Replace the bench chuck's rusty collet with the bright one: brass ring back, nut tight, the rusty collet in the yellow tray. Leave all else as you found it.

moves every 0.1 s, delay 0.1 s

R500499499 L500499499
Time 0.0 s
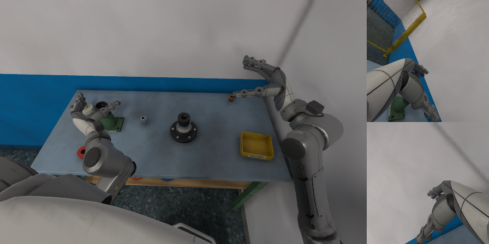C552 R544576353409509541538474589104t509490633i525612635m507613635r489613631e588636241 L430600354514509599599502486104t509510633i525388635m506387635r489387631e417636231 E523552

R500496499 L500496499
R500489499e500491501 L500489499e500491501
R500481498e500482500 L500481499e500482500
R500476498e501477500 L500476498e500477500
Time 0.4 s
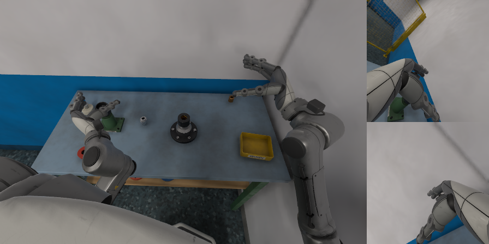C552 R544576353409508541538474589104t509490633i525612635m507613635r489613631e588637242 L430600354514509599599502486104t509510633i525388635m506387635r489387631e417637232 E523552

R500477498e501478501 L500477498e501479501
R500480499e501479499 L500480499e500479500
R500488499e500485498 L500488499e500484499
hold
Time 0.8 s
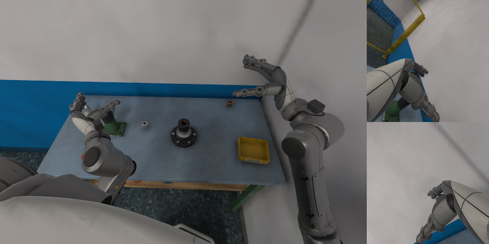C552 R544576353409509541538474589104t509490633i525612635m507613635r489613631e588636242 L430600354514509599599502486104t509510633i525388635m507387635r489387631e417637232 E523552

hold
hold
hold
hold
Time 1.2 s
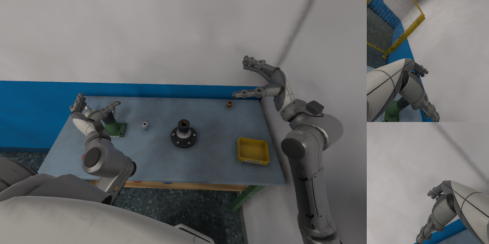C552 R544576353409509541538474589104t509490633i525612635m507613635r489613631e588636241 L430601354514509599599502486104t509510633i525388635m506387635r489387631e417636231 E523552

L500499499 B500504503
B498513511
B496525521
B495538531
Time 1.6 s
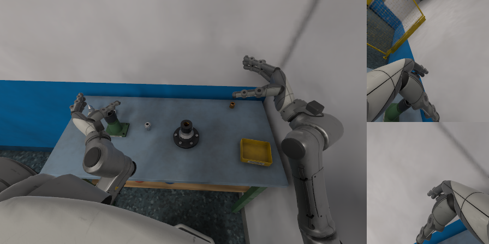C552 R544577353409508541538475589104t509490633i525612635m507613635r489613631e587636241 L430600354514509599599502486104t509510633i525388635m506387635r489387631e416636232 E523552

B493549539
B491557546
B490562551
B489565554
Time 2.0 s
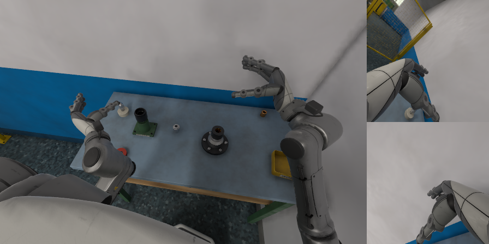C552 R544576352409509541538475589104t509490633i525612635m507613635r489613631e591636238 L430601354514509599599502486104t509510633i525388635m506387635r489387631e419636231 E523552

B489565554
B490561551
B491555546
B493548539
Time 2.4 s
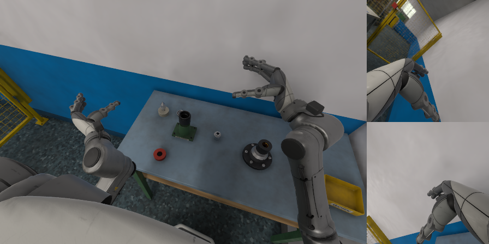C552 R544576352409509541538474589104t509490633i525612635m507613635r489613631e592636238 L431601353514509599599501486104t509510633i525388635m507387635r489387631e420636231 E523552

B495537530
B497524520
B498511509
hold
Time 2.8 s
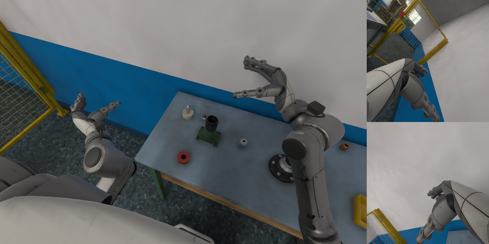C552 R545576352409509541538474589104t509490633i525612635m507613635r489613631e591636240 L432601353514509599599501485104t509510633i525388635m507387635r489387631e419636231 E523552

hold
hold
hold
hold
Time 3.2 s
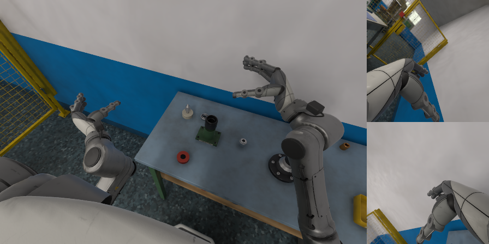C552 R544576353409508541538474589104t509490633i525612635m507613635r489613631e587636241 L430600354514509599599502486104t509510633i525388635m507387635r489387631e416636232 E523552

hold
hold
hold
E493499
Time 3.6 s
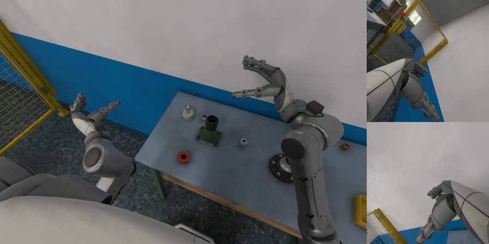C552 R544576353409509541538474589104t509490633i525612635m507613635r489613631e588636241 L430601354514509599599502486104t509510633i525388635m507387635r489387631e416636231 E523552

E472497
E439494
E406491
E383489
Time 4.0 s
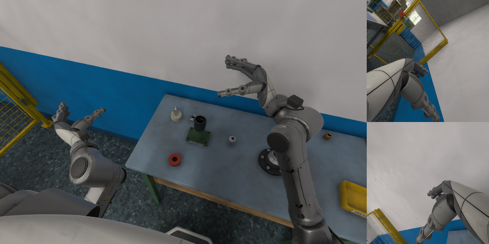C551 R527577357404509528525474593104t509490633i525612635m507613635r489613631e586636253 L414601343500509600600502500104t509510633i525388635m507387635r489387631e418636219 E515551

E376488
E389489
E418492
hold
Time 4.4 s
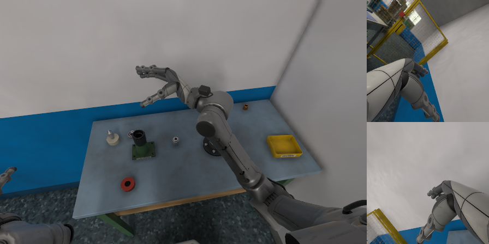C548 R460578353403509476474474593104t509490633i525612635m507613635r489613631e563637293 L370602283450509586586502550104t509510633i525388635m507387635r489387631e436637178 E484548

hold
hold
hold
hold
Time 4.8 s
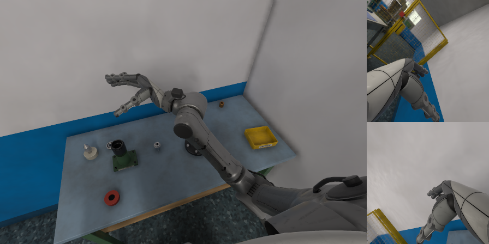C548 R451578349405509469467474591104t509490633i525612635m507613635r489613631e559637297 L367602273443509582582502557104t509510633i525388635m507387635r489387631e440637174 E480548

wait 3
Rr500493501
Rr499465497
Ri501500500r500436470
Rr500443450
Rr503473448
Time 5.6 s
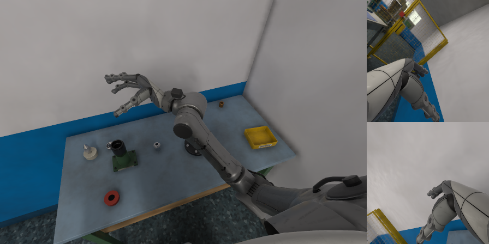C548 R451578349405509469467474591104t509490633i525612635m507613635r486570624e559637297 L367602273443509582582502557104t509510633i525388635m506387635r489387631e440637174 E480548

hold
Rr500501490
Rr500500497
R501501500500500499500
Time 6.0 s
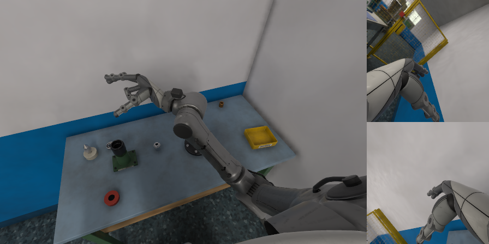C548 R451578349405509469467474591104t509490633i526612635m507613635r489544573e559637297 L367602273443509582582502557104t509510633i525388635m506387635r489387631e440637174 E480548

R502509503501502495500
R505524510503504487500e504499502
R511543518504507477500e507498503
R521559527505511467500e511497505
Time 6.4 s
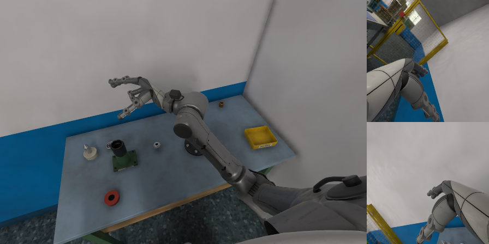C548 R452585353406521473468476592104t509490633i526612635m507613635r489543571e560637298 L367602273443509582582502557104t509510633i525388635m507387635r489387631e440637174 E480548

R536570534506514459500e513496506
R554575538505516454500e515495507
R571571536502518451500e515494507
R583560531500520451500e515494508
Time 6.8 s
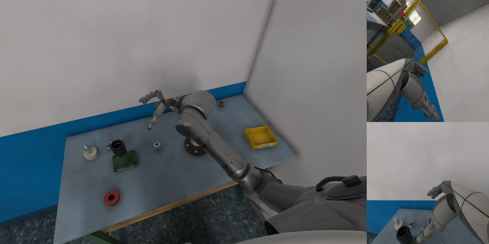C548 R471617368431572493477488596104t509490633i526612635m506613635r489543571e565636299 L367602273443509582582502557104t509510633i525388635m506387635r489387631e440637174 E480548

R587545523499520455500e514494508
R583531514498519460500e512494507
R570518506497516467500e509494507
R551509501497512476500e506495506
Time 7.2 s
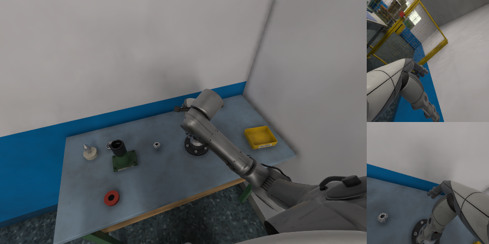C548 R507636376483598502500498600104t509490633i526612635m506613635r489543571e572634301 L367602273443509582582502557104t509510633i525388635m506387635r489387631e439637174 E480548

R529503499498508486500
R511500499
hold
hold
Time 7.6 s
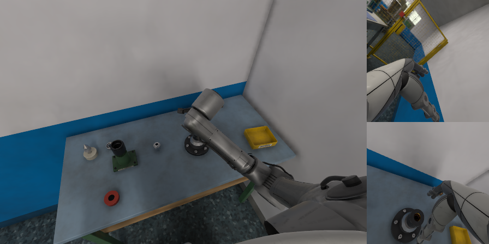C548 R519638376499600500509500600104t509490633i526612635m506613635r489543571e574633302 L367602273443509582582502557104t509510633i525388635m506387635r489387631e439637174 E480548

hold
R501499499
hold
R501498498
R500498498
hold
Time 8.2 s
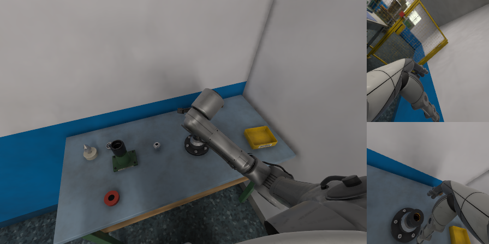C548 R519638376500600500509500600104t509490633i526612635m506613635r489543571e574633302 L367602273443509582582502557104t509510633i525388635m506387635r489387631e439637174 E480548

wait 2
Li499500500m500502500
Li497500500m499521498r499511501
Li494500500m498547484r499545493
Li493500500m500557458r500563468
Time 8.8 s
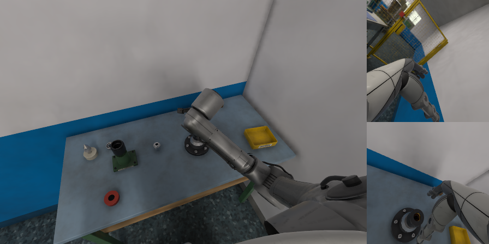C548 R519638376500600500509500600104t509490633i526612635m506613635r489543571e574633302 L367602273443509582582502557099t509510633i523388635m506403634r488396632e439637174 E480548

Lm502539455r501551444
Lm502515469r502522452
hold
Lm500501493r500499492
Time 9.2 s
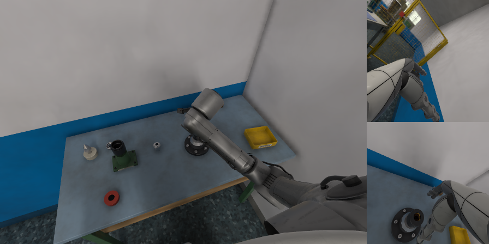C548 R519638376500600500509500600104t509490633i526612635m506613635r489543571e574633302 L367602273443509582582502557073t509510633i517389635m507453586r489457576e439637174 E480548

Rt500502501i500499500 Lt500498501i499501500
R501505499t501506501i500496501m500496500 L505501503499503500500t501494501i500504501m500500497r500500499
R501514499t501509501i500493500m500493500 L512504509498507501500t502491500i500506500
R501520499t502510500i500491500m500490500 L520507515496511501500t502490500i500507499
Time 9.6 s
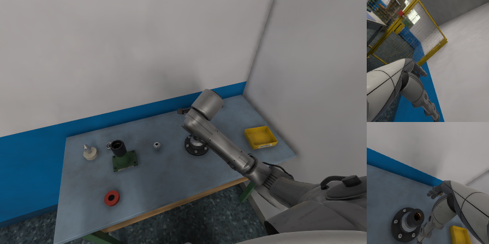C548 R519639376500600500509500600100t509493634i526609636m506610635r489543571e574633302 L368602274446510583584502554067t509507634i516395636m507453580r489457571e440637173 E480548

R501520499i500490500m500490500 L527510520494515501500i500507499e491493486
R501518499i500490500m500490500 L530511523493518501500t501495499i500508499e485492485
R500516499t500502499i500490500m500490500 L531512525493519501500t501493500i500509500e482492488
R500516499t501506500i500490500m500489500 L531512526494519501500t502491500i500506500e480494492
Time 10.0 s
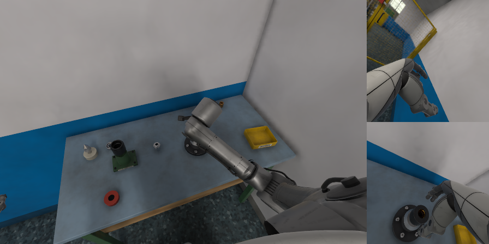C548 R519648376500600500509500600078t511502634i526595636m506597635r489543571e575634298 L380607284464517592593508535051t511496634i516405635m507453580r489457571e437634169 E480548

R500516499t501509500i500490500m500489500 L532512526493520501500t501495500i500506500e477495495
R500515499t502510500i500489500m500489500 L532512526493520501500t501495500e474496498
R501513499t502510500i500489500m500489500 L532511525493519501500i500504500e471496503
R501509499t502511500i500495500m500495500 L531511526493519501500t501488500i501511500m500500498r500500498e468497507
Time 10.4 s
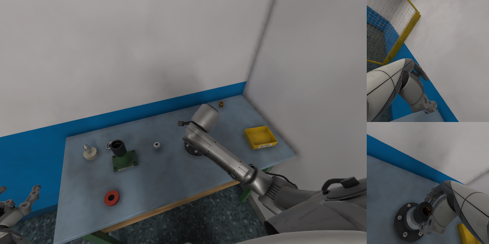C548 R519654376500600500509500600054t512513634i526582636m506583635r489543571e576636295 L394613295489525596599511508040t512488634i517412635m507453580r489457571e428633167 E480548

R501505498t502510500i500501499m500501499 L531512526493520501500t500499500i499500500m499500500r501500500e466497512
Rt500504500i499495499m500496499 L531512526493520501500t500501500m500500501e464498516
Rt501514497i498488498m500489497r500501497 L532512527493519501500i499494500m500500501r500500501e462498521
Rt501525495i498482497m500483496r500500497 L532511528493519502500i500498500e461497526
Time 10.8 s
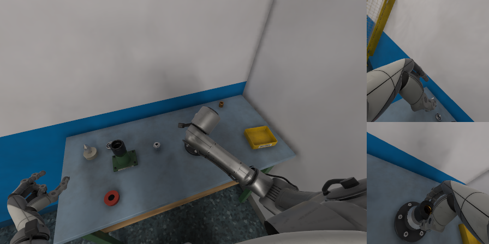C548 R519656376500600500509500600048t513518634i526582635m506583635r489543571e576636294 L408618306514534593597513480036t513485634i516413635m506453580r490457571e416632172 E480548

Rt502528493i498481496m500483495r500500497 L531511528493519502500e460496529
Rt502528494i498483497r500500497 L531511527492519501500
Rt502528494m500485496r500500497 L531511527492519501500
Rt502528494r500500497 L532511527493520501500e462492541
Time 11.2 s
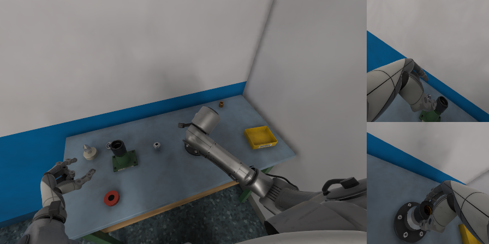C548 R519656376500600500509500600046t513518634i526580636m507581635r489544567e577636293 L422624318537544582588511454037t513486634i516412635m507453580r489457571e402631184 E480548

Rt502528493r500501497 L532512528493520501500e462489545
Rt502528493i498483496r500501497 L531512528492519501500e465488549
Rt502528493r500501497 L531511529492519502500e468486552
Rt501528493 L532510528493519502500e471484553
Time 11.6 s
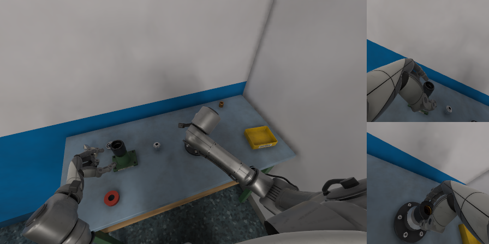C548 R519656376500600501509499600046t513518634i526580636m507581635r489545562e577636293 L438630330558553562570506429037t513486634i516412635m507453580r489457571e386627207 E480548

Rt501528493r500501498 L531510528493519502500e475482554
R500500498499498499500t501528493r500502499 L527509524494516501500e480483548
R500500498499495499500t501528493 L521506518495512501500
R500500498500488500500t501528493 L513503511497508501500
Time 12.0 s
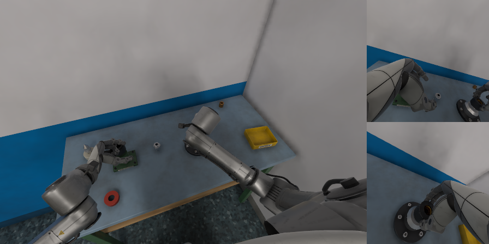C548 R519656376501600500507500600046t513518634i526580636m507580635r489546560e577636293 L449634339568558545554502416037t513486634i516412635m507453580r489457571e379623222 E480548

R500500498500481501500t501528494 L505501504
R500500498499471500500t501528494
R500500498499462500500t501528494m500486496
R500500498499453500500t501528494
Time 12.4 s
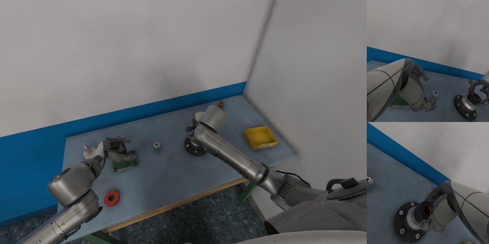C548 R519656376501600500476500597046t513518634i526580636m506580635r489547560e585633294 L451635341570559540550501413037t513486634i516412635m507453580r489457571e377620228 E480548

R500500498499448501500t501529494
R501500498499446501500t501529494i498484497
R501500498499446501500t501529493i498485497
R501500498499446501500t501529493
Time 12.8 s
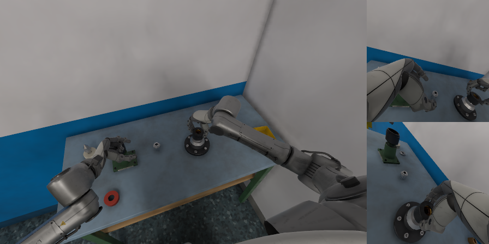C548 R519656376501600501417501556046t513517634i526579635m506580635r489547561e603618304 L451635341570559540550501413037t513486634i516412635m507453580r489457571e377620228 E480548

R501500499499447501500t501529493m500487496e500458542
R501500499499446500500t501529493
R501500500499446500500t501529493 L500499499
R501500500499446500500t501529493
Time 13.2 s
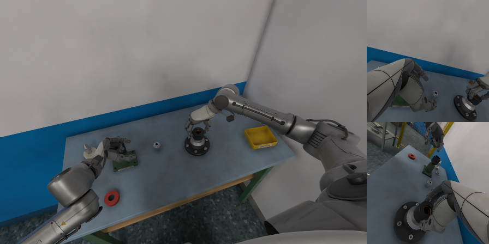C548 R519656376501600501402501483046t513517634i526579635m507580635r489547561e606600321 L451635341570559541550501413037t513486634i516412635m507453580r489457571e377620228 E480548

R500500500499446499500t501529493
R500500500499446499500t501529493
R500500500499446499500t501529493
R499500500500447499500t501529493
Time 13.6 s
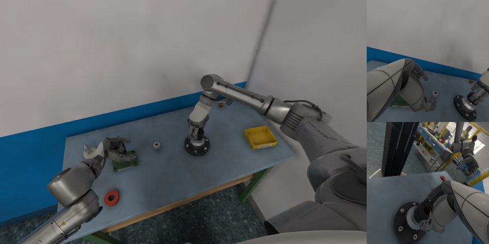C548 R519656376499600500441500419046t513518634i526579635m507580635r489547561e591594334 L451635341570559541550501413037t513486634i516412635m507453580r489457571e377620228 E480548

R499500500500451499500t501529493e459481524
R499500500500459499500t501528493e468473523
R499500500500468499500t501529493e475472519
R499500500500477499500t501528493e481479513
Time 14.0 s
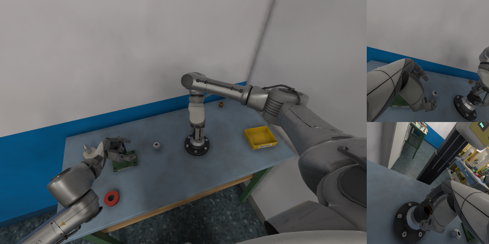C548 R519656376499600500502500400046t513518634i526580636m507580635r489547561e577586344 L451635341570559540550501413037t513486634i516412635m507453580r489457571e377620228 E480548

R498500500500485499500t501528493
R498500500501492500500t501528494e491493505
R499500499501497500500t500528494
R499500499t500528494
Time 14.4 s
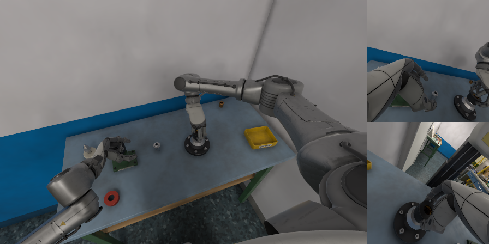C548 R519656376500600500520500402046t513518634i526580636m507580635r489547561e572580347 L452635341570559540550501413037t513486634i516412635m507453580r489457571e377620228 E480548

Rt500528494
Rt500528493
Rt500528493
Rt500528494
Rt500528494 L500499498
Rt500528494
Rt500528493
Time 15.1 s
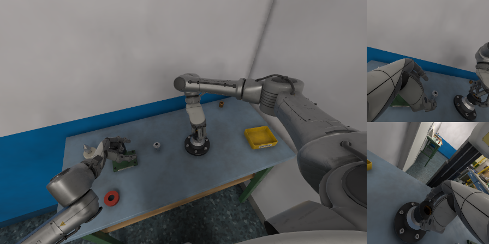C548 R519656376501600500520500402046t513518634i526580636m507580635r489547561e572579347 L452635340570559540550500413037t513486634i516412635m507453580r489457571e377620228 E480548

Rt500528493
Rt500528493
Rt500520497i499489498m500490498
Rt500506499i500497499m500497499
R498500499500501500500t500499500i500501500m500501500
hold
R499500499501503501500t500499500i499500500
R500499499501510501500t500499500i499500500m500501500
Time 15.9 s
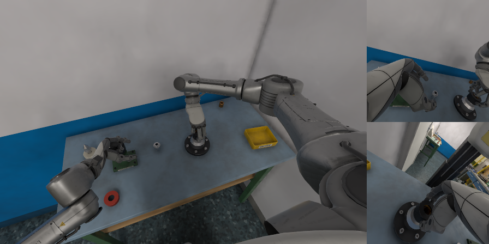C548 R519656375501600499519499402050t513516634i526582636m507582635r489547561e572579347 L452635340570559540550500413037t513486634i516412635m507453580r489457571e377620227 E480548

R501499499500519500500t500497500i500502500m500503500
R501499500500531500500t499495500i500508500m500507500r500498503
R500499499500541500500t499494500i500511499m500508500r500497507
R501499499500549501500t499496500i499507500r500497507e538503486
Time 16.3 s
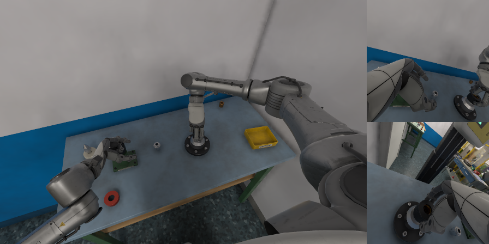C548 R519656376501600500485500401059t512512634i526588636m507588635r489545562e577580346 L452635340570559540550500413037t513486634i516412635m507453580r489457571e377620227 E480548

R501499499501554501500i500502500r500499506
R502498499501557501500i500499500r500500504
R501498499500557501500e548497476
R501499499501557501500t500501500
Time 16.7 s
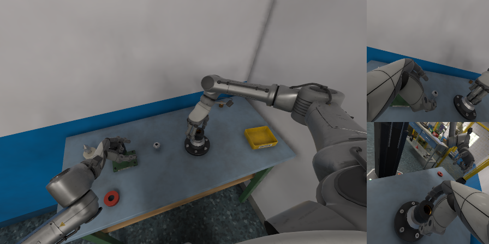C548 R519656376502600500414502449066t512509634i526592635m507591635r489544571e600580336 L451635340570559540550500413037t513486634i516412635m507453580r489457571e377620227 E480548

R501500499501557501500t501504500i500498500m500498500r500500501
R500499498501553502500t500503500i500499500m500499500e533510471
R498498496501550502500t501510500i499495500m500495499r500500499e523538462
R498499496502551501500t500502500i500498500m500498500r501500500e511558456
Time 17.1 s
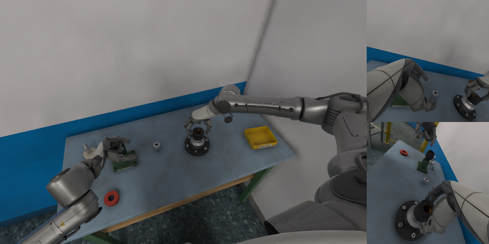C548 R519656376502600498401502515062t512513634i526590635m507590635r489544571e611580328 L451635340570559540550500413037t513486634i516412635m507453580r489457571e377620227 E480548

R500500498502555501500t500506500i500496500m500497500r500500499e497565457
R500499500503557501500t500497500i500499500m500500501r500500501
R500499500503557500500t500499500
R499499499502554499500t500503500i500497500m500496500
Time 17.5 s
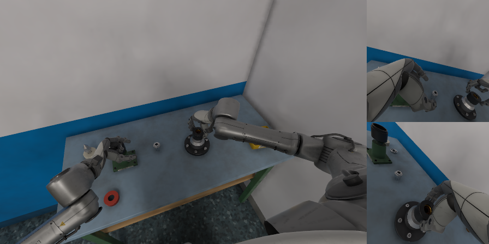C548 R519656376500600498441501581055t513516634i525587635m507587635r489544571e611604312 L451635340570559540550500413037t513486634i516412635m507453580r489457571e377620228 E480548

R499499499501549499500i500495500m500495499
R499499499501538498500t501504500i500495500m500495500
R499499499501527498500t500501500i500499500m500499500
R499499499501509498500t501511499i500496500m500496499r500500498
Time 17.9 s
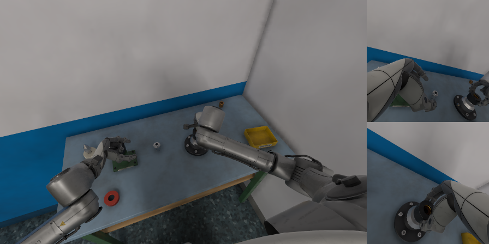C548 R519656376499600499499501600050t513517634i526583635m507583635r489544572e595622305 L452635341570559540550500413037t513486634i516412635m507453580r489457571e377620228 E480548

R500499499501491499500t502523496i499491498m499491497r500500497
R501499499501474499500t503531492i499486497m499487496r500500497e528480507
R501499499500461500500t502529493i499488498r500500497
R501499500500452500500t502528494i499486498m500486497r500500497
